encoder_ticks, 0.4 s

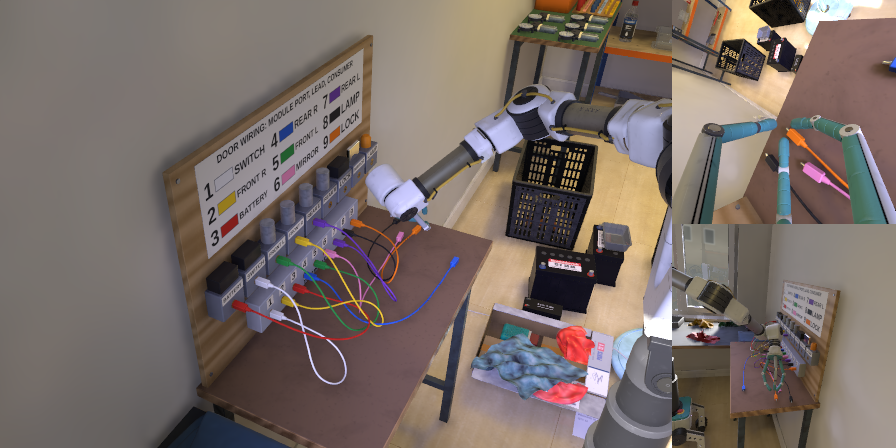R joints 74 45 -111 80 59 -94 -28, 547 -526 55, -19 -67 -72, 20 69 -69, 23, tips 0 -18 200, 16 8 200, -15 8 199. Torso joints 433. Base. Camera 269 869 1025, 29 -76 -58, -93 -36 0
2888,2557,788,2955,2720,977,1726,23,0,-18,200,16,8,200,-15,8,199,433,0,0,2048

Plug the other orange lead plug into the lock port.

2845,2507,785,2856,2710,1033,1705,17,0,-14,200,12,7,200,-12,7,199,433,0,0,2048
